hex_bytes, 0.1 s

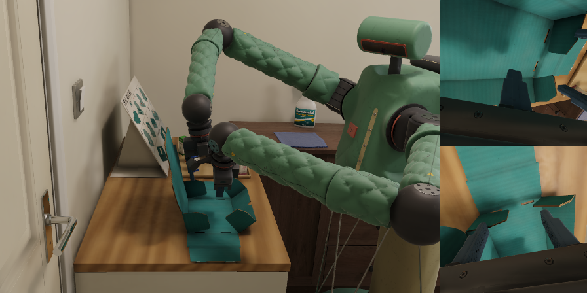R -16 562 1329, 17 99 1, 98 -17 6, 80. L 23 575 1235, -3 91 41, -6 -42 91, 0. Camera 647, 1 33 94, 100 -4 0

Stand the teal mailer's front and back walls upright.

8048017FE80080080045C76A7787618AE80C7EAFFF
